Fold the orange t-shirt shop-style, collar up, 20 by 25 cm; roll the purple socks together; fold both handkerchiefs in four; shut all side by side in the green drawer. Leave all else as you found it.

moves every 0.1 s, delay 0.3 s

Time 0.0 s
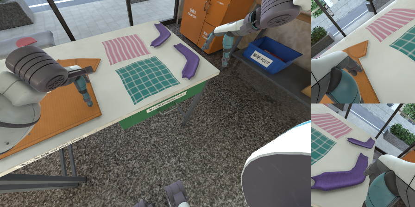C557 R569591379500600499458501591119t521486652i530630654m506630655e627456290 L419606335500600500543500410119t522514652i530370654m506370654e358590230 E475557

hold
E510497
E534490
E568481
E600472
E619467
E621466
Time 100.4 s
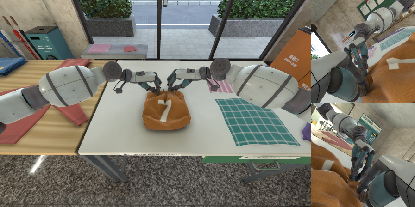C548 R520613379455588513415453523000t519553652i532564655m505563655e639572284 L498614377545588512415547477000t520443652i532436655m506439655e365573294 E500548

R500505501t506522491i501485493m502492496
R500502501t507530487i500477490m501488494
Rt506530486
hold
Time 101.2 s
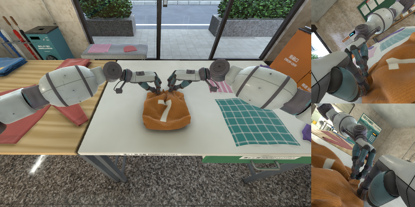C548 R520615379455588513415453523000t517556651i529562655m503561655e639573284 L498614377545588512415547477000t520443652i532436655m506439655e365573294 E500548

R503500498 L497502499
R504501497 L496502499
R504501497 L495502499
R504500497 L495502499
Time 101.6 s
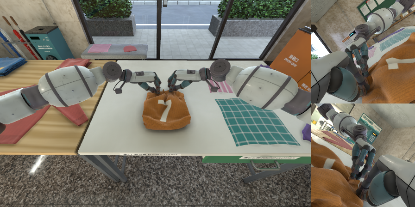C548 R521615379455588513415453523000t519556652i531561655m506563656e639573283 L497614376545588512415547477000t520443652i532436655m506439655e365573294 E500548

R504500497 L495502499
R504500497 L495502498
R504500497 L495502498
R504500497e504496497 L496502499
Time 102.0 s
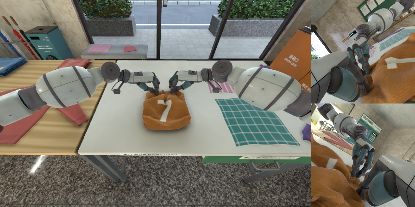C548 R522615378455588513415453523000t519556652i531561655m506563656e640573282 L495614376545588512415547477000t520443652i532436655m506439655e364573293 E500548

R504500497 L497502499
L497502499
L498502500
R500501500
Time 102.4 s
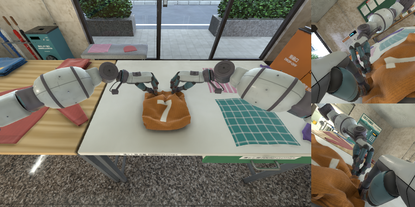C548 R524615376455588513415453523000t519556652i531561655m506563656e642572280 L494614375545588512415547477000t520443652i532436655m506439655e362573291 E500548

hold
hold
hold
R500494500 L499496500
R500487500 L499489500e498490502
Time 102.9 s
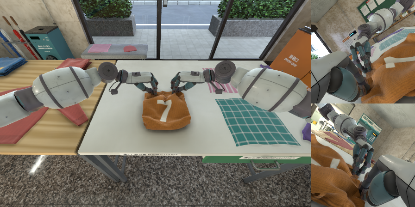C548 R524615376455588513415453523000t519556652i531561655m506563656e643572280 L493614375545588512415547477000t520443652i532436655m506439655e362573291 E500548

R501480499 L499481500
R503477497499502499500 L498476498499498501500
R507478492497507497500 L494478492497493504500
R511480487496512494500 L489481488496489506500
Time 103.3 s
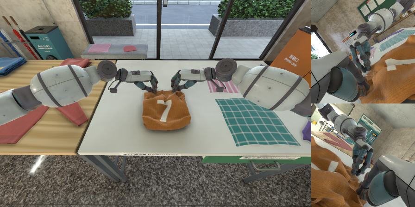C548 R525611376455588513415453523000t519556652i531561655m506563656e643570280 L493611375545588512415547477000t520443652i532436655m506439655e361572291 E500548

R514483484496514493500t503495501i499503500m499502499e519462485 L486484484496486507500t502505501i498500499m500497499
R515485483495514493500 L486486484495485507500e484460491
R515487484495514494500 L486487484495486507500e487467491
R515489485495514493500t504508498i499492497m501496498 L486488485495486507500t502493497i499508497m500502498
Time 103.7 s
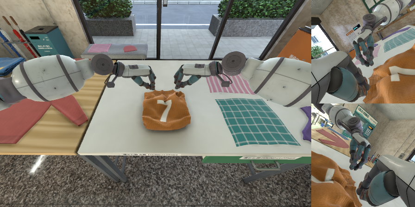C548 R528603372462591514416459535000t519556652i531562655m506563656e648562277 L489602371538591513416541465000t520443652i532436655m506439655e357560290 E500548

R515489484495514493500t504511496i499490496m501495497 L486490485494485508500t502491496i500508497
R515488484495515493500t503505498i500495498m500497498 L486489486495485508500t502495498i500505498m500502499
R514488484494515493500t502497500i500500499m499500499 L487488486495485507500t502500500i500502500m500500501
R514488485494515493500i500500499 L487488486495486507500i500501500
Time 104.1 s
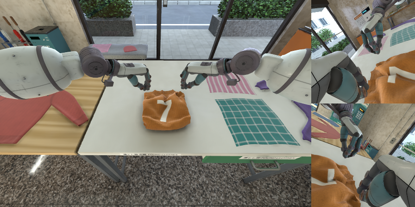C548 R536598365474596514422471555000t519556652i531564655m506565655e654548270 L483597365526596514422529445000t519446652i530435655m506436654e351547286 E500548

R514489487495514493500t502498500i500499500 L487489487495487507500t501500500
R513491489496512494500i500499500m500499500 L489491488496488507500t501500500e500487501
R510493491497509495500 L491493491497490506500
R507494493498507496500 L494494493497493504500t501500499m500500499
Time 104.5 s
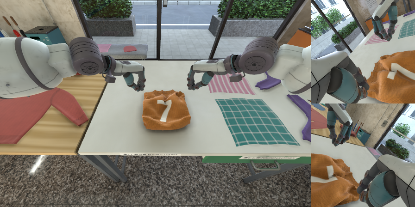C548 R542593358487599511434483573000t519554651i531565654m505565654e658543265 L476592358513599511433517427000t519447652i531435655m506436655e348543284 E500548

R504497496498504498500 L497497496
Rt501499500 L499499499499499501500t501499499
Lm500501500
Ri500501500
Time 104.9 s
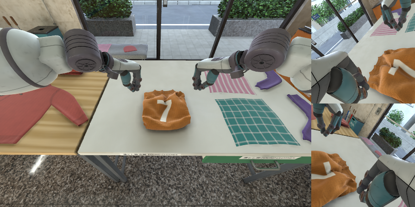C548 R547590354494599508443490581000t519554651i531564654m505564654e659540262 L472589354506600508443509418000t519448652i531435655m506436654e348539283 E500548

hold
hold
R497501498500502500500t501496501i501503501m500503500 L502501498500499500500t501502500i500497500m500497500
R494502496499503499500t501483502i502514502m499514501 L505502496499497500500t501515502i501485502m500491501
R492503494499505499500t501471502i501525502m498529503 L507503494499495501500t501527502i502469503m499477502
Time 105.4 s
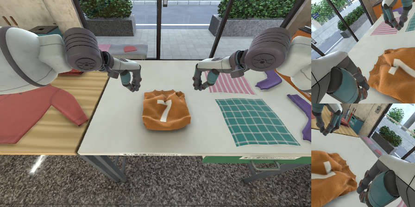C548 R547590354494600507443491582000t519553651i531565654m505564654e659540262 L472589354505600507443509418000t519448652i531435655m505437654e348538284 E500548

R491503494499506499500t500470500i500524500m501521500e495497509 L508504493499494501500t500530501i500471500m500475501
R490504492498506499500t500480500i498519499m502515499 L509504492498493501500t500520499m501482499
R489503492498507499500m502508498 L510504492498493501500i498494498m501488499
R490504492498507499500t501497500 L510504492498493501500
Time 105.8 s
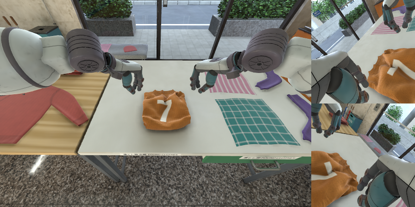C548 R545590353496600507447492584019t520539653i533578656m504578656e658540264 L474590353504600506447508416017t520461653i532421657m505427655e350539285 E500548

R489504492498507499500 L510504492498493501500t501501500
R489504492498507499500t501501500i499500499 L510503492499493501500t501500501m500498500
R489503492499507499500i499499499 L509503492499493501500t501499501i500501500
R489504492499507499500t501501501 L509504492498493501500e513497513
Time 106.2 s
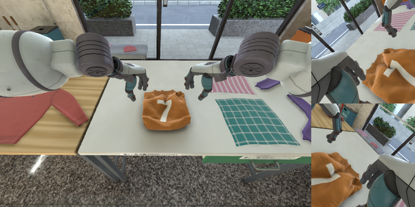C548 R541592349497600504455495589056t520519653i531597655m506595655e656540268 L478592349503600504456505411055t520480652i530403655m506406655e354539290 E500548

R490505492498507500500 L509504492498493501500
R490506492498506500500 L510505492499494501500i500501499
R491507494499505499500 L509507493499494501500
R492509495499504499500 L508509495499496501500
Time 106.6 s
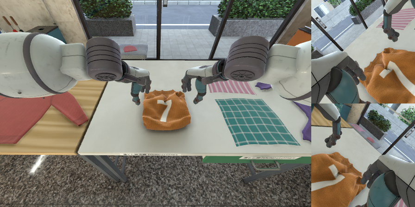C548 R536594346499600502465497594056t521520653i530596655m506596654e653541274 L482594346502600502465502406056t521480653i530404655m506404655e358540295 E500548

R493512496500503500500 L506511496499497501500
R494513497500502500500 L505512496
R495513497e495502506 L505512496500499500500
R496512496500501500500e496503504 L503511495
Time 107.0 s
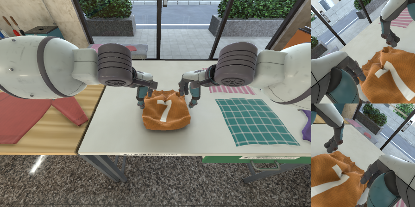C548 R532597343500600500473500596056t521520653i530596654m506596654e649543279 L486596343500600500473500404055t521480653i530405654m506404655e363541300 E500548

R497511494500501500500e499505501 L502511493500499500500
R499512492 L501510492
R500512492 L501511491
R500511492 L500510491
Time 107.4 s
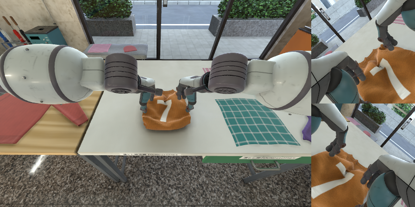C548 R530602341500600501475499597056t521520653i530596654m506596654e648545281 L487601341500600499475499403055t521480653i530405654m506404655e366544302 E500548

R500510492 L500510492
R500510492 L500510492e498504499
R500509493 L500509493e498503499
R500507494 L500506494e501502500
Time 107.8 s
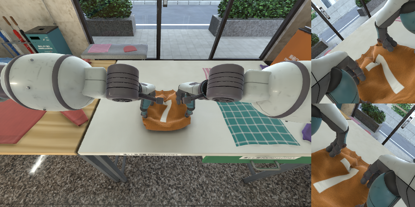C548 R530607338500600500476500597056t521520653i530596654m506596654e648547280 L488606337500600500476500403055t521480653i530405654m506404655e366547302 E500548

R500505495 L500505496
R500503498 L500503498
hold
hold
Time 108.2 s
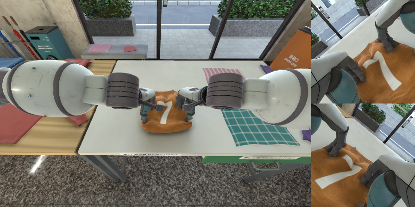C548 R530611335500600500476500597056t521520653i530596654m506596654e649549279 L488609334500600500476500403055t521480653i530405654m506404655e366548302 E500548

hold
R500504499 L500504499
R500508498i500499500 L500508498
R500509498 L500509499
R500508499 L500508500
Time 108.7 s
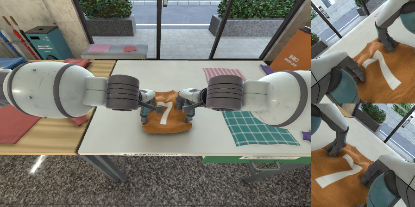C548 R530611334500600500476500597056t521520653i530596654m506596654e649550279 L488610334500600500476500403055t521480653i530405654m506404655e366549302 E500548

R500508500 L500508499500500500500
R500509500 L500508499i500499501
L500508500
hold
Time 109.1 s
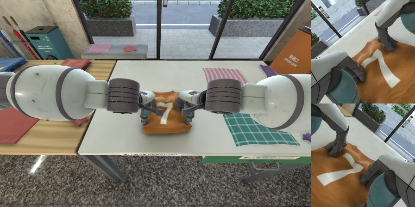C548 R530614334499600501476499597055t521520653i530596654m506596654e649551279 L488612334500600500476500403054t521480653i530405654m506404654e366551302 E500548

Lt501501500
Rm500500501
hold
hold
Ri500499501 Lm500500501
Li500498500
hold
Ri500499500m500501501
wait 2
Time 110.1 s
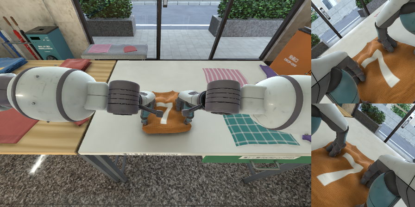C548 R530614335499600502476498597055t521520653i530596655m506595654e649552279 L488613334500600502476502403055t521480653i530405655m506404654e366551302 E500548

R500504500m501501501 L500504500
R500498500e499495502 L500498500t501501500
R500490500t500500499e500490502 L500490500m500500501
R500480499 L500481500m500500501
R504475500 L497476501499501500500e495484498
R510475501500498500500t500500501m499500499 L492475502500502500500t499500500i500501500e490481493
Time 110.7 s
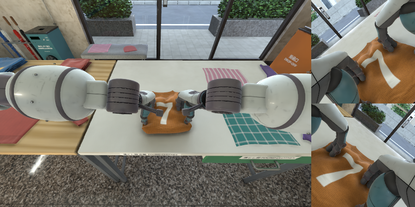C548 R530613334499600501476499597055t521520653i530596655m506596655e649551278 L488611333500600501476501403055t522480653i530404655m506404655e366551301 E500548

R516477504500496500500t500500501i500501500m499499499 L486478503500503500500m500500499
R520480505500495500500 L481481505500504500500
R523483505500495500500 L478484506500505500500
R524484505500495500500 L478484506500506500500
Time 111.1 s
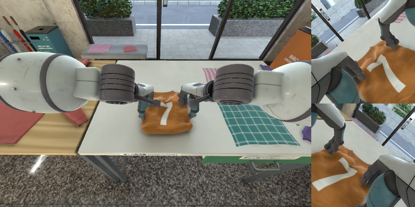C548 R532603334500600501474499596055t521520653i530595655m506596655e650546277 L486602334500600500474500403056t522480653i530403655m506404655e364545300 E500548

R524485505500495500500 L478485506499505500500
R523485505500495500500 L478486506499505500500e480489477
R522486506499495500500e511491478 L479487506500505500500
R521487505499495500500 L480487506500505500500
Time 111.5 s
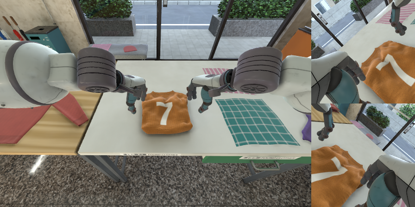C548 R542595337500600501466499594055t521520653i530596655m506596655e657541266 L476595336500600500467500406056t521480653i530404655m506404654e355540291 E500548

R517488504500496500500 L483489505500504500500
R513492503 L487493503500503500500
R508495502500499500500 L492496502
R504498501
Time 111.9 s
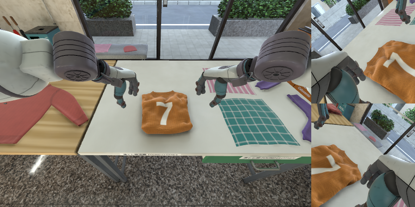C548 R551589339500600500459500591055t521520653i530596655m506596655e661538256 L468589339500600500460500408056t521480653i530404655m506404654e347536282 E500548

L500500501
hold
Rt500501500i500499500 Li500501500
R497502503t500504500i500495500m500496500 L502501502t500496500i500504500m500504500
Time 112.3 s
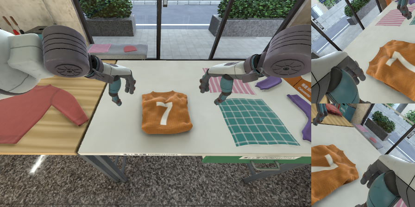C548 R554587339499600500458499591055t521520653i530596655m506596655e663537253 L465587339500600500458500409056t521480653i530404655m506404654e344535278 E500548

R493504508500502500500t500505500i500494500m500495500 L506503507500498500500t500493500i500505500m500505500
R490506513500503500500t500505500i500494500m500495500 L510506513500497500500t500495500i500506500m500505500
R487508517500504500500t500505500i500494500m500495500 L512509518500496500500t500496500i500506500m500505500
R484509518500505500500t500504500m500495500 L514510519500495500500t500497500i500505500m500505500
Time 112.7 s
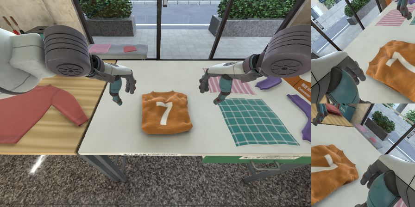C548 R553588340499600500458499591051t521522653i530593655m506594654e663538254 L465587340500600500458500409052t521479653i530406655m506406654e344536279 E500548

R483509519500505500500t500500499m500499500 L515509520501495500500t500496500
R483509520500505500500t500507499i500495499m500498500e485502528 L516508520501495500500t500501500m499500500e518502522
R483509520501506500500t500501500i500500499e484501528 L516509520501494500500t500495499i500504499m500502499e518502521
R483509520501506500500t500502500i500499500 L516509520501495499500t500499500i501500500m500501500e520504520
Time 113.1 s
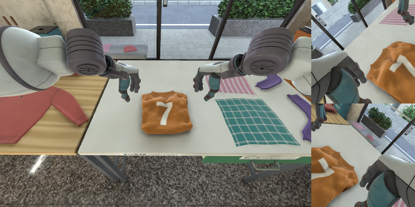C548 R548591347499600500465500594039t522528653i530586655m506587654e658539263 L471591348500600500464500407040t521473653i530413655m506412654e350537286 E500548

R483510520500505500500i500503500 L516510521501495499500t500497500i500502500e519506519
R484511520500505500500 L515511520501495500500t501493499i500504499m500502500
R485513519501505500500 L515512519501495500500t500499500i500499500m500500501
R487517514501504500500 L512515516501496500500t500501500m500499500
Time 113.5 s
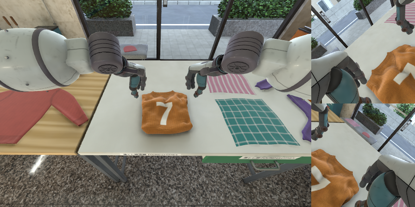C548 R540595356499600500472500596035t521530653i530585655m506586654e652540275 L478595356500600500472500404035t521471653i530415654m506414654e358539295 E500548

R491521509 L509520511501497500500m500499500
R496524505501501500500 L505523506e507511505
R499523502 L502522502e502510501
R500520500 L500519500e500509499
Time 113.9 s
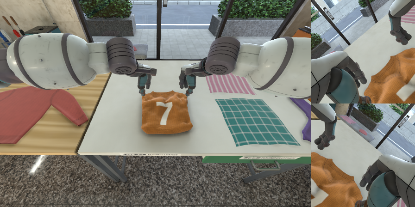C548 R534602363500600500479500598036t522530653i530586654m506586654e645543285 L483600364500600501478501402034t522469653i530415654m506414655e366542302 E500548

R500516500500500500500 L500516499e499507499
R500510500 L500510500
R500504500
hold
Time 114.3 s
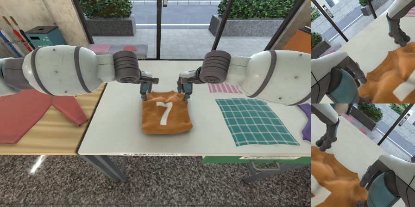C548 R534611364500600500479500598036t522530653i530586654m506586654e643548286 L484610365500600501479501402035t522470653i530414655m506414654e368547304 E500548

hold
hold
R500503500 L500503500
R500507500 L500507500
R500508500 L500508500
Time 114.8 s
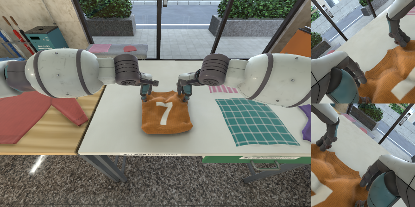C548 R534612364500600500479500598036t522530653i530586654m506586654e643549286 L484611365500600501479502402035t522470653i530414655m506414654e368548304 E500548

R500506500 L500505501
R500504500 L500503500
Rt500499501
hold
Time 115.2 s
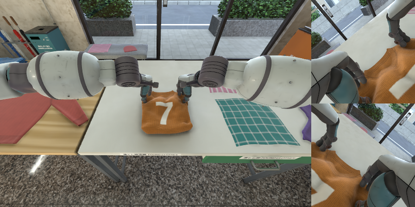C548 R534614364500600500479500598036t521530653i530586654m506586654e643550286 L484613365500600501479501402035t522470653i530414655m506414654e368549304 E500548

Lt500501501
hold
Rt500502500i500498500m500497500 Lt500498501i500502500m500503500
Rt500505500i500496500m500495500 L499504501t500495500i500505500m500505500
Rm500495500 Lt500495500
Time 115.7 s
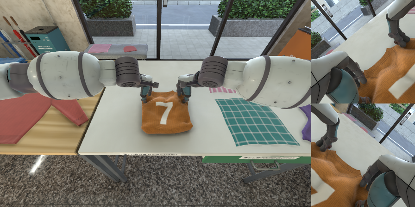C548 R533615364500600500479500598035t521530653i530586654m506586654e643550287 L484613365500600501479501402035t521470653i530414655m506414654e368549304 E500548

R501503501t500505500i500496500m500495500 Lt500494500i500505500m500505500
Rt500505500i500496500m500495500 Lt500495500i500505500m500505500
Rt500505500i500496500m500495500 Lt500495500i500505500m500505500
Rt500505500i500496500m500495500 Lt500494500i500505500m500505500
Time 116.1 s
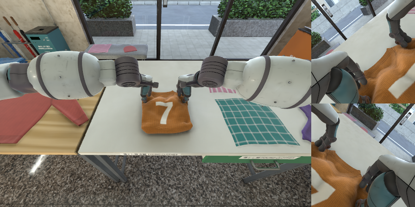C548 R533615364500600500479500598028t521533653i530583654m506581655e643551287 L484613365500600501479501402028t521467653i530419655m506418654e368549304 E500548

Rt500506500i500496500m500495500 Lt500494500i500505500m500505500
R500504501t500506500i500496501m500495500 Lt500493500i500505500m500505500
Rt500506499i500496500m500494499 Lt500493499i500506500m500505500
Rt501507500i500495500m500494500 Lt501498499i500506500m500506500
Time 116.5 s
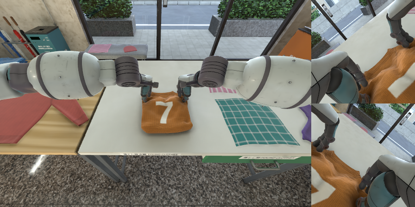C548 R534614364500600500479500598019t521538654i530578654m506576655e643550287 L484613365500600501479501402018t521463654i530424655m506424655e368549304 E500548

Rt501507500i500493500m500495500 Li500506500m500506500
Rm500495500 L500504501i500507499m500506499
Rt500500499i500493499m500494499 Li500507499m500506499
Ri500492499m500494499 Lt500499500i500507499m500506500
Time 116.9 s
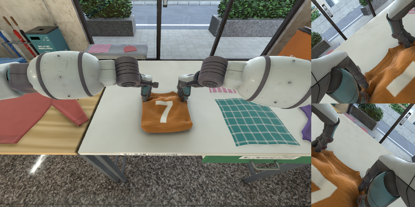C548 R533614364500600500479500598008t521543654i529573655m506569655e643551287 L484613365500600501479501402009t521459654i530430655m506430655e368549304 E500548

Rm500494499 Lm500505500
Ri500493499 Lt501489497i499507497m501503498
Rt501511497i500493497m501497498 Lt502476493i499515494m501507496
Rt503524492i499486493m501494496 Lt504465487i498521490m501510494
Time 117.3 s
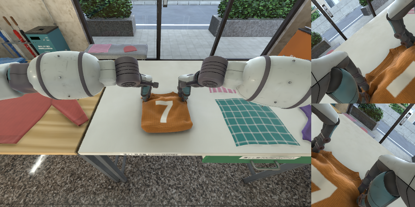C548 R533614364500600500479500598002t521543654i530566655m506564655e643550286 L484613365500600501479502402004t521460653i530436655m505436655e368549304 E500548

Rt504534486i499480490m501490494 Lt504466487
Rt504534486m501489494 Li497521490m501510495
Li497522490m501510495
Lt504467487
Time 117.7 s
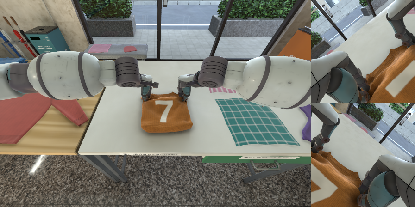C548 R533615364500600500479500598000t521545653i529564654m506563654e643551287 L484613365500600502479502402000t522456653i531438655m506438654e368549304 E500548

Lt504467486i497523489
Ri500479490 Lt504466486m501511495
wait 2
Lm501511494
hold
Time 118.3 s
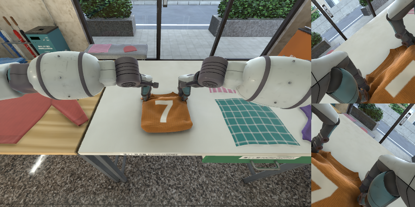C548 R533615364499600500479500598000t521546653i528564654m507563654e643551286 L484613365500600502479502402000t521456653i530439655m506439654e368549304 E500548

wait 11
R501500506e499496502 L499501506
R501496511 L499497511
R501494517 L500495518
R500493521 L500494521
R500495525 L500496524e507495506
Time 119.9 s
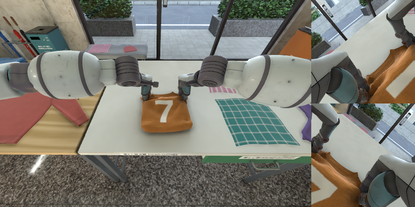C548 R533614365499600500479499598000t520546653i527564654m507563654e643550287 L484613367500600501479501402000t521455653i530439655m505440654e368549304 E500548

R500498526 L500498526e507497506
R500500527 L500500527e507498506
R499500527 L500500526
R500500527e490498511 L500500526
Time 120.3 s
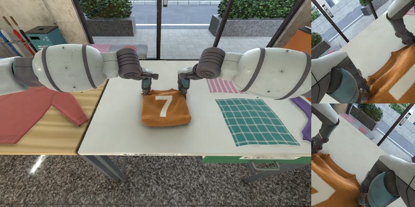C548 R534612374500600500479500598000t520546653i527564654m507563654e640549290 L484611376500600501479501402000t521455653i530439655m505441654e371547306 E500548

R500500527e490496511 L500500527
R500499527 L500500527
R500499527 L500500526
R500500527 L500500526
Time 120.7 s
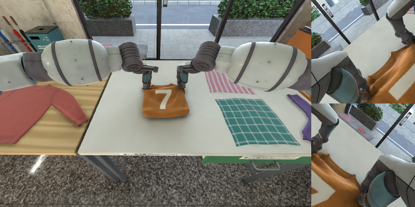C548 R534612386500600500479500598000t520546653i527564654m507563654e636548295 L484611387500600501479501402000t521455653i530439655m505441654e374547309 E500548

R500500527 L500500526e511498507
R500500527 L500500527e511497507
R501500527 L500500527e513499508
R500500526 L500501526e513501508
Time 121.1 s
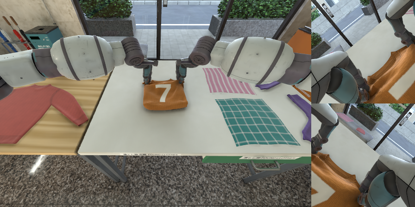C548 R534612398500600500479500598000t520546653i527564654m507563654e631548300 L484611398500600501479501402000t521455653i530439655m505441654e379547312 E500548

R500499527 L499500527e512500507
R499500527 L500500526e513500507
R500500527 L500500526
R500500526 L500500526
